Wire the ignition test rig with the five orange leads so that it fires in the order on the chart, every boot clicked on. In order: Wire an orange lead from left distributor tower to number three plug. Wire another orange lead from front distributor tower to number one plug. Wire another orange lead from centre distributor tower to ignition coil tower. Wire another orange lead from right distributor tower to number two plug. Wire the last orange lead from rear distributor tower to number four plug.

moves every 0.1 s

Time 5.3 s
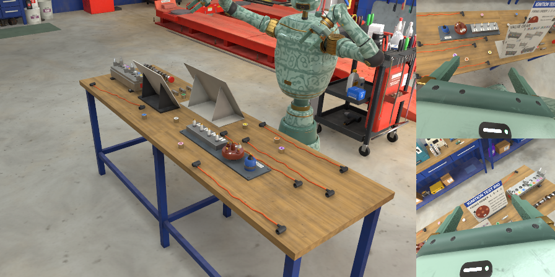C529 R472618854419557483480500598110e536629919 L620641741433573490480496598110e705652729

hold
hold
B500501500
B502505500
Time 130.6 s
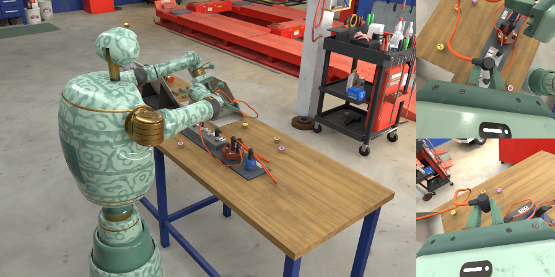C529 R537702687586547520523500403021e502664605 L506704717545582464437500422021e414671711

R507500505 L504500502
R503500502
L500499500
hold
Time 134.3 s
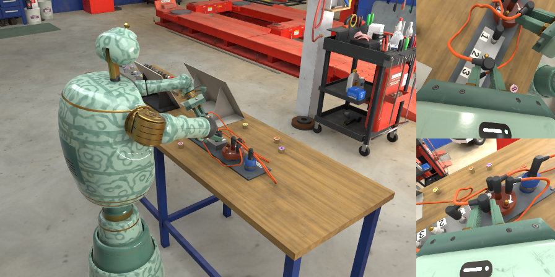C529 R519735674588543521523501403021e499683602 L496731710545582464437500422021e401687711

R520502504501500498500
R518502504
R513504503500499499500
R508507501
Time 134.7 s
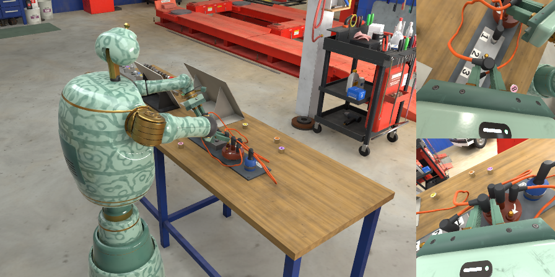C529 R527736676589541522523501403021e499682602 L496731710545582464437500422021e401687711

R503510500500500499500
R500511500
R499510500
R499510499
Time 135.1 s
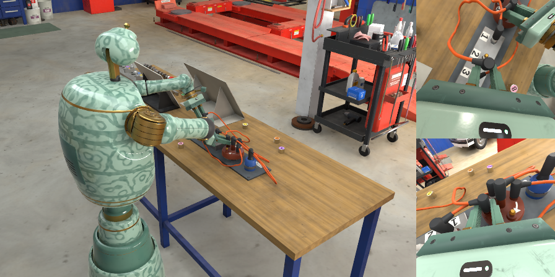C529 R528741676589540522523500403021e496685602 L496731710545582464437500422021e401687711

R499511499
R499512499
R499512499
R499512499
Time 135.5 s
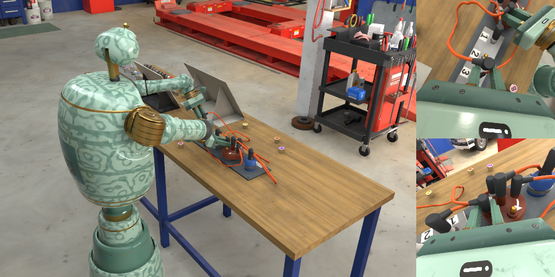C529 R528743676590538522523501403021e495687603 L496731710545582464437500422021e401687711

hold
R499510499499500503500
hold
hold
R499506499
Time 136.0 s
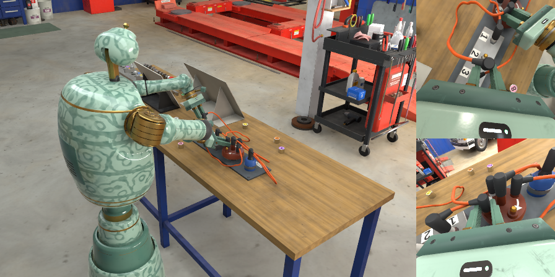C529 R528743676590538522523501403021e494687603 L495731710545582464437500422021e401687711

R500503499
R500500499e503495500
R500498499e502494501
R499497499
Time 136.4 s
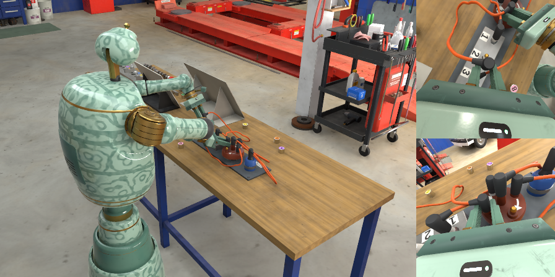C529 R528743676589541522523501403021e496685603 L496731710545582464437500422021e401687711

hold
hold
R499499499 L501501497
R500500499 L504503495
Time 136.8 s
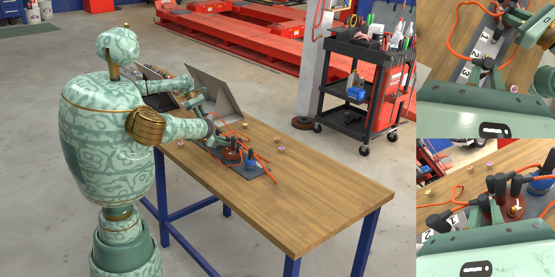C529 R528743676589541522523501403021e496685603 L496732709545582464437500422021e401687711

L508507492
L512511490
L512512490
L508512492
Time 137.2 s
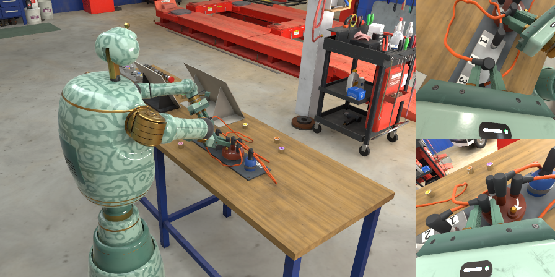C529 R528743676589540522523501403021e495685603 L501736706545582464437500422021e405689709

L504512495
L501512498
L500511499
L500511499
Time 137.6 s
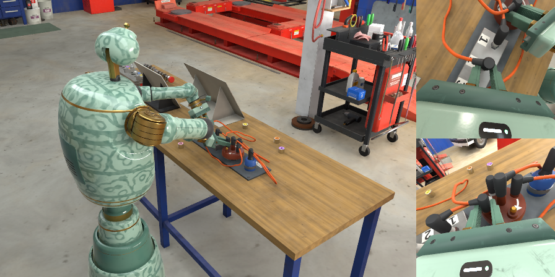C529 R528743676589540522523501403021e496685603 L502741705545581464437500422021e407691707

L499511500
L499513500
L499513500
L499512500
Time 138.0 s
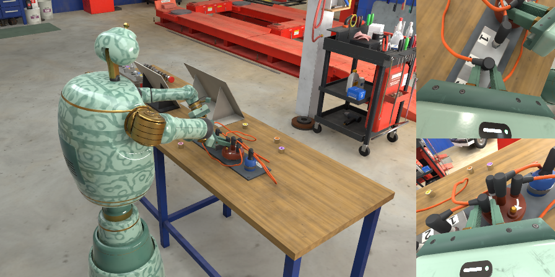C529 R528743676589540522524501403021e495685603 L502744705546581463437500422021e407692706

L499510500
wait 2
L499506499
L499502499
L499499499
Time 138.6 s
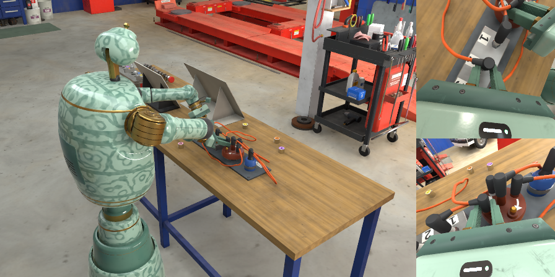C529 R528743676589540522523501403021e496685603 L502744705546581464437500422021e407692706

L499497499
hold
hold
R500499499500500500500
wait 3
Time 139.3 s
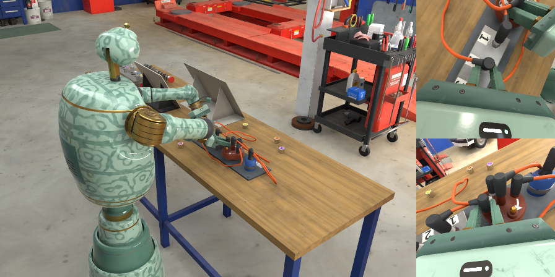C529 R528743676589541522523501403021e496685603 L502743705545582464437500422021e407692706

R499500500500500500513 L499498499500500500513
R499500500499500500500 L499499499
R498499499 L498499500
R497498499 L497498501
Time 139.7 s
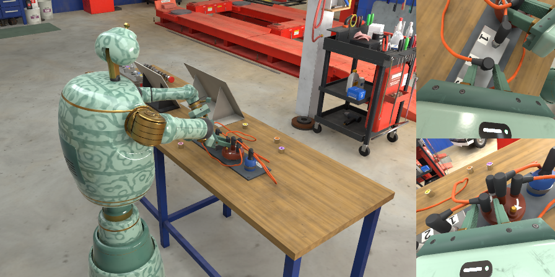C529 R527743676589541521523501403034e495685603 L502743705545582464438500422034e407692706

R492496498 L495493503
R486494497 L492487506
R482489495 L489481508
R479484495 L488476509500501499500
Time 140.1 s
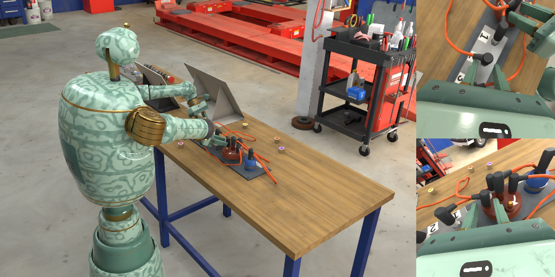C529 R522740675589541522523501403034e496685602 L499738707545582465438500422034e403690709

R477479495499498500500 L489470509501503499500
R473476495498496502500 L490466508504505498500
R467479494497492506500 L491468508509510495500
R461485495495487509500e512489495 L492472508514517492500
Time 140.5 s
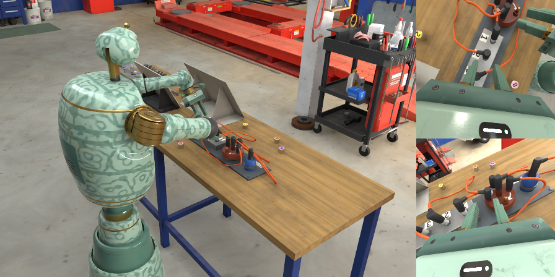C529 R510731672585546527531499405034e500683600 L494725711546582467431509428034e398684713

R457494496493483510500 L493476508519521490500
R455503495492480511500 L493478508521523490500
R454511495493479512500 L493480508521524491500
R455517495494480511500 L494480508521524491500
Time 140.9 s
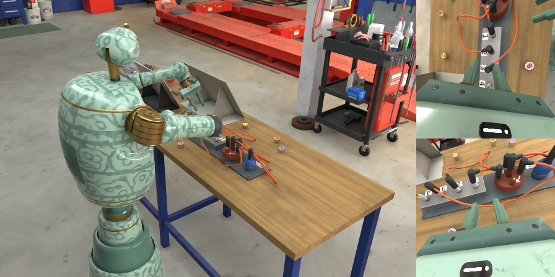C529 R490732671566562543557497418034e504680598 L491715715548584476415538462034e394681715

R460520495495483509500 L493481509522524492500
R468518496497486507500 L493482508522523493500
R480512498498491505500 L493482508523523494500
R491507498499496503500 L493483508523524495500
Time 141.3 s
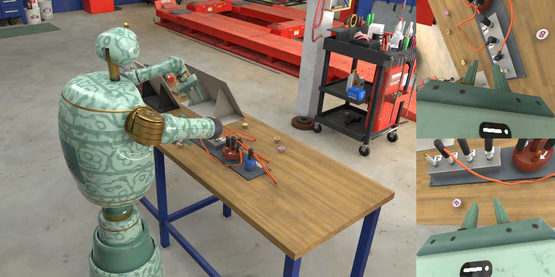C529 R477739669549570552573500431034e504682597 L488707719551585487416553510034e390679717

R497503499500498501500 L494483508523524496500
L493484509523524496500
L493484508523524497500
L493484508523524498500
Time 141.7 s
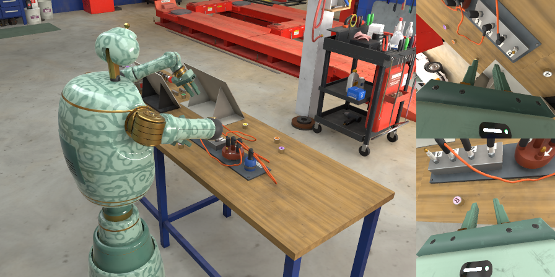C529 R476740669548571552574500433034e505682597 L485700723554584497432545558034e387677718

L493485509523523499500
L493486509524523500500
L493486509524524501500
L493486508524523502500
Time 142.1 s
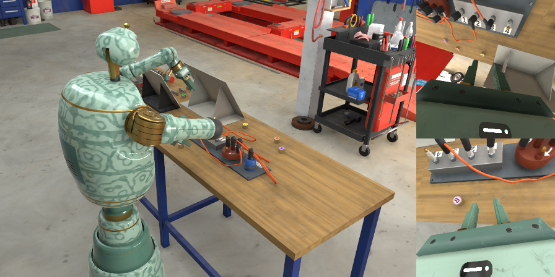C529 R476740669548571552574500433034e505682597 L482693727555583508460518590034e385675718

L493487508524523503500
L493488508524523504500
L493488509524523504500
L493488508524522505500
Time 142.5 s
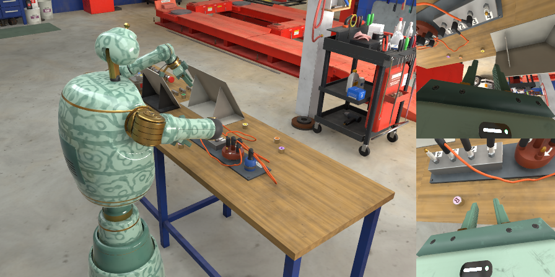C529 R476740669548571552574500433034e505682597 L479688731556581518495482598034e382673719

L493489508525522506500
L493490508524522507500
L492490509524522508500
L492490508524522508500
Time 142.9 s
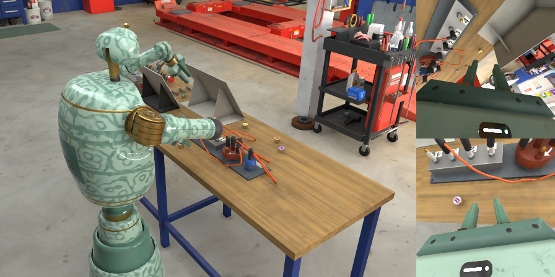C529 R476740669548571552574500433034e505682597 L477684735556578528526452584034e380672719

L493491508524521509500
L493492508524520510500
L493492508524520511500
L493493509524520512500
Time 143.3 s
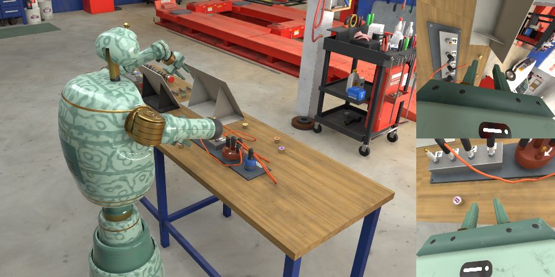C529 R476740669548571552574500433034e505682597 L473680739555574539560432543034e377670719

L493493508524520512500
L492493508524519513500
L492494508524519514500
L493495508524519515500
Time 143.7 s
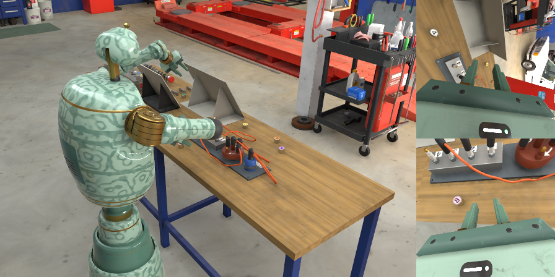C529 R476740669548571552574500433034e505682597 L470677743555569548578437502034e374669719

L492495509524518516500
L492495508523517516500
L492496508523517517500
L493498508523516517500
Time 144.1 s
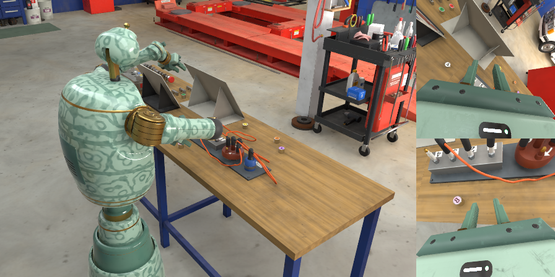C529 R476740669548571552574500433034e505682597 L466675747553563558585469456034e370668719

L494499507520514516500
L494499506516511513500
L496499503510507508500
L498499501505503504500
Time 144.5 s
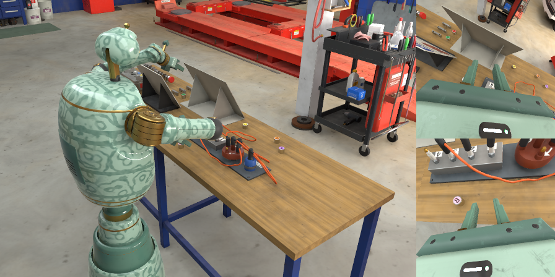C529 R476740669548571552574500433034e505682597 L464675750551558563579498438034e368668719

hold
hold
R499498500
R499493500e499497498 L499494499e501497499
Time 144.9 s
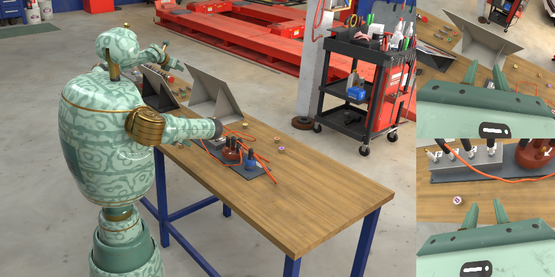C529 R476739669548571552574500433034e504682597 L464675750551557564578500438034e368668719

R500485500e497494494 L499485499e500489498
R500479499e496492491 L499478498e500481498
R499477499e496492490 L500476498e501480498
R500480499e495493491 L500480500e500481498
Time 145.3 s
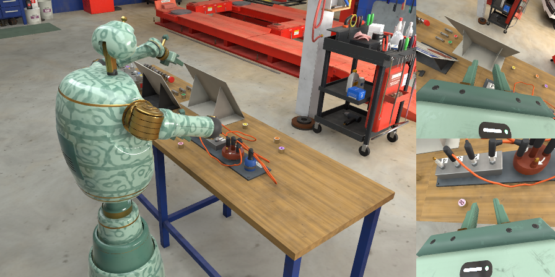C529 R476731669548571552574500433034e503679593 L464666749551557564578500438034e368661718

R501486500e494496491 L500487501e499484497
Re495504492 Le499492498
L500499500
hold
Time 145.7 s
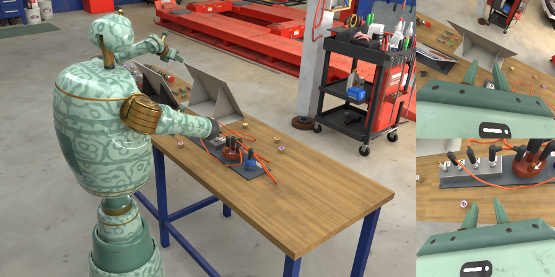C529 R476728669548571552574500432034e501679590 L464663750551557564578500438034e368657717

hold
hold
hold
L500499499 B500502500
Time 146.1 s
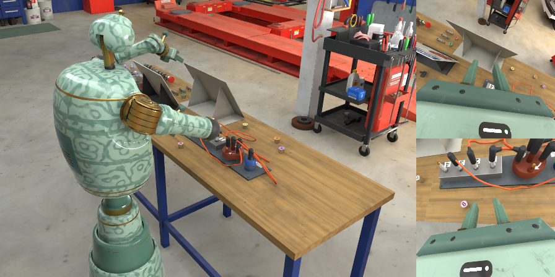C529 R476728669548571552574500432034e501679590 L464663750551557564578500438034e368657717

B500506500
B501510500
B501514500
B501519500
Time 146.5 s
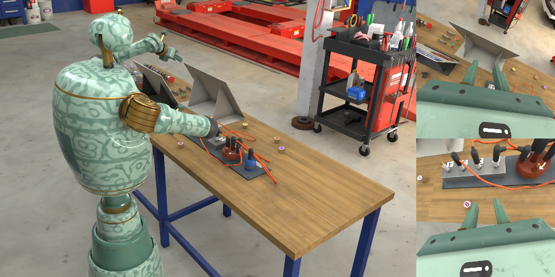C529 R474728672548571552574500433034e499679594 L463663752551557564578500438034e366657721

B502523500
B502526500
B502530499
B502534499
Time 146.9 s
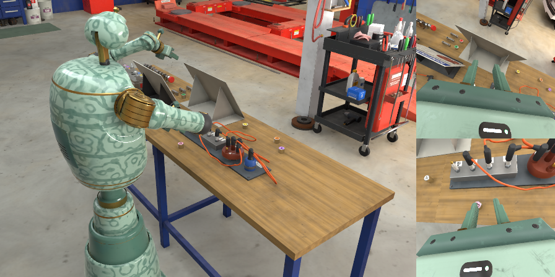C529 R468728682548571552574500432034e493679604 L456663763551557564578500438034e360657731

B502537500
B503540500
B503543500
B503545500
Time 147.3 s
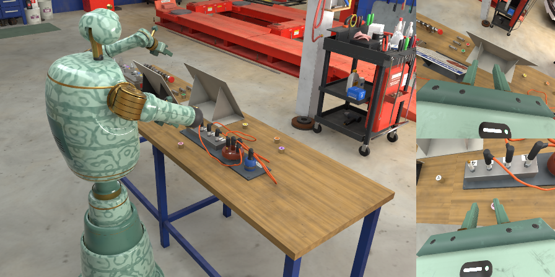C529 R458728697548571552574500432034e483679618 L447663778551557564578500438034e350657746

B503547500
B504549500
B504552500
B503553500
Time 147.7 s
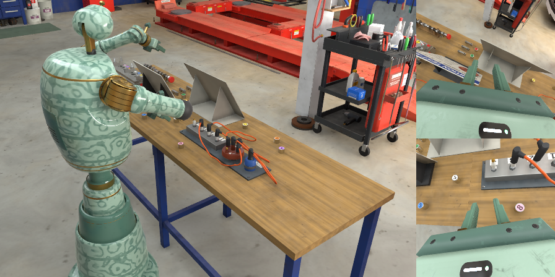C529 R446728716548571552574500432034e472679637 L435663796551557564578500438034e339657764

B504554499
B504554499
B503554500
B504555500
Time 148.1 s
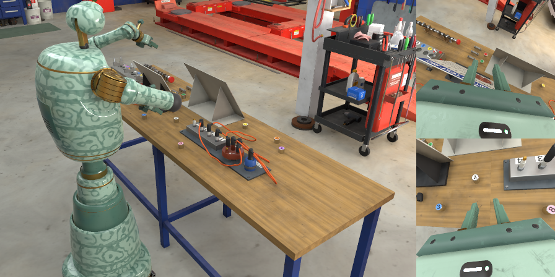C529 R434728736548571552574500432034e459679657 L422663817551557564578500437034e326657785

B504554500
B503554500
B504553500
B504552500
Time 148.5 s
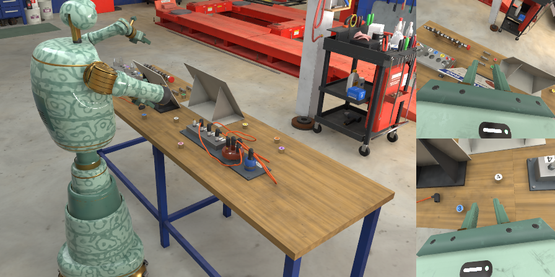C529 R421728756548571552574500432034e446679678 L409663837551557564578500437034e313657805

B503550500
B503548499
B503545499
B503543500
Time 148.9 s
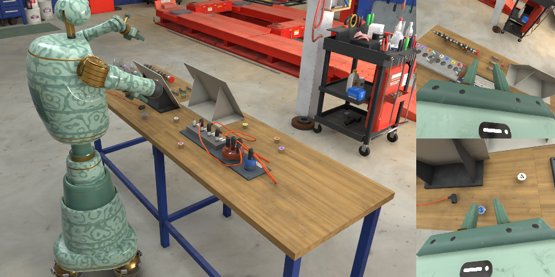C529 R409728774548571552573500432034e434679696 L398663855551557564578500437034e302657823

B503541500
B503538500
B502534500
B502530500
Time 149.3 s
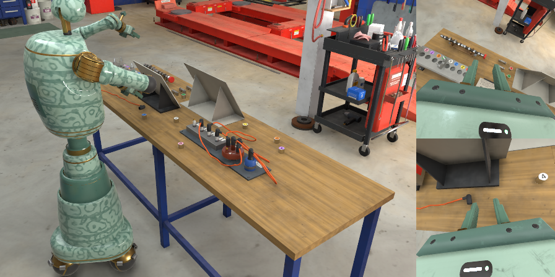C529 R400728789548571552573500432034e425679710 L389663870551557564578500437034e293657838

B502527500
B502524500
B501520500
B501515500
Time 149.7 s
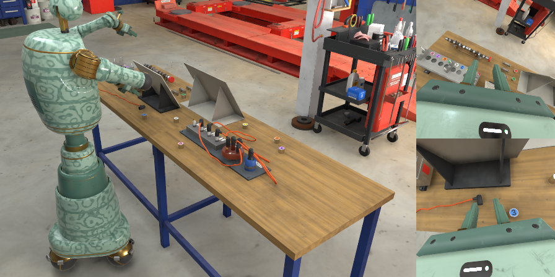C529 R394728798548571552573500432034e419679719 L383663879551558564578500437034e287657847

B501511500
B500507500
hold
hold
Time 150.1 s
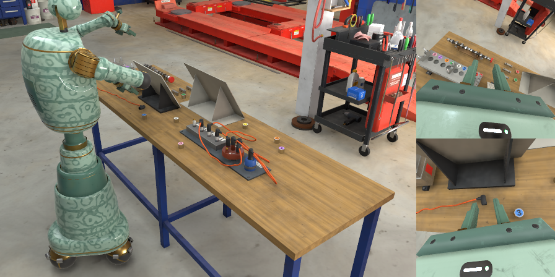C529 R393728801548571552573500432034e418679722 L381663882551557564578500437034e285657849

hold
hold
hold
hold
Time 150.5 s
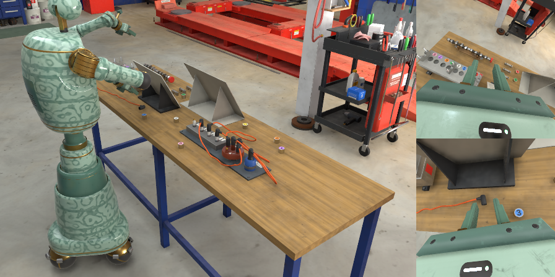C529 R393728801548571552573500432034e418679722 L381663881551557564578500437034e285657849

hold
R500500500500500500509
R499503501
R497509503
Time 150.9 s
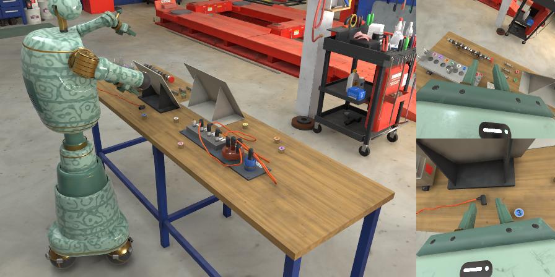C529 R393728801548571552573500432043e417679722 L381663881551557564578500437034e285657849

R497515506500499500500
R497521507
R497524505
R497522503
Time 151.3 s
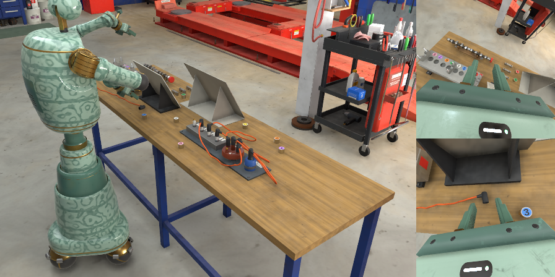C529 R391737804548571552574500433043e414682724 L381663881551557564578500437034e285657849

R499517501
R499510500
R500503499
R500500499
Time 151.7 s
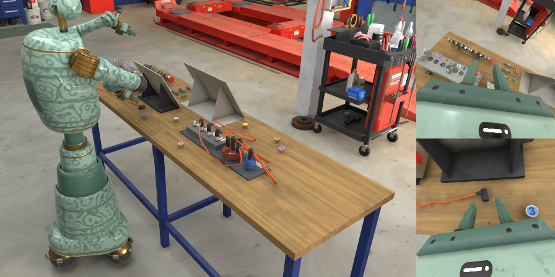C529 R391742804548571552574500433043e412684724 L381663881551557564578500437034e285657849

hold
hold
R501503502
R503507505
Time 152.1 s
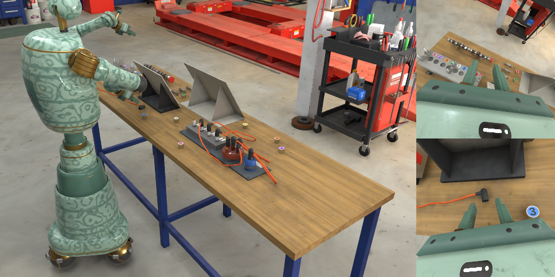C529 R392743805548571552574500433043e412684724 L381663881551557564578500437034e285657849

R506515509
R508522513
R509522513
R507519510500499500500
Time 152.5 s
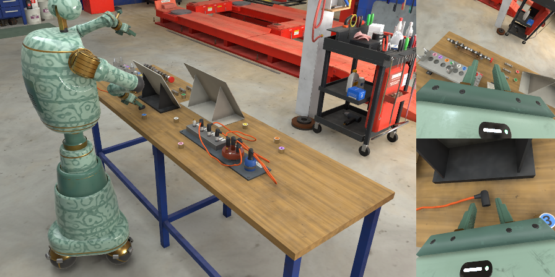C529 R395752810548571552574500433043e408685726 L381663881551557564578500437034e285657849

R507517508
R506515507
R504510504
R501505502
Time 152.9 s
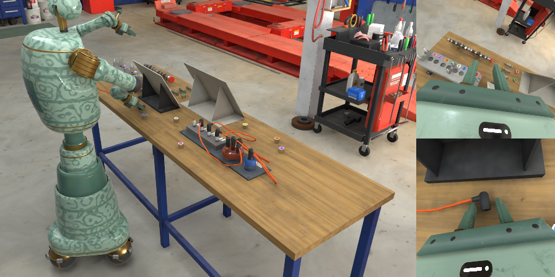C529 R398758813547571552574500433043e404687728 L381663881551557564578500437034e285657849

hold
hold
R501500499
hold
R500499500500500500460
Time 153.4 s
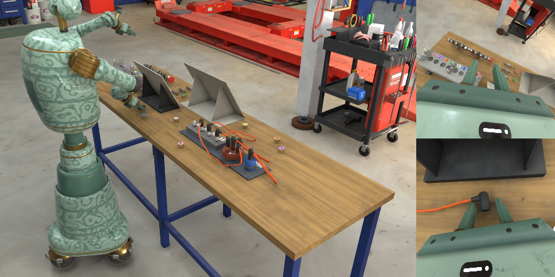C529 R398758813547571553575500433043e404687728 L381663881551557564578500437034e285657849

R500499500500500500460
R500499500500500500469
R500500499
hold
R500498499
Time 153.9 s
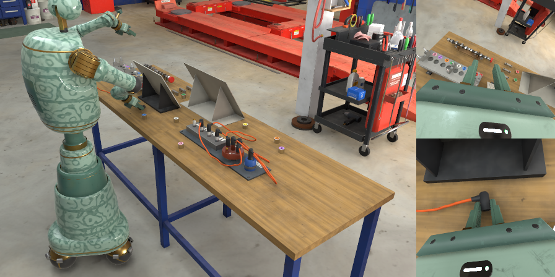C529 R398758813547571553575500433021e404687728 L381663881551557564578500437034e285657849

R500496499
R502488499
R504480497
R506471494e519485495
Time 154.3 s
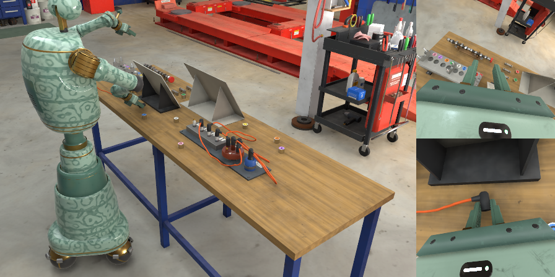C529 R398754812547571553575500433021e408685727 L381663881551557564578500437034e285657849

R509466490e523483493
R513468486500501500500e525485488
R517474481e525488483
R521483476501501500500e525490478
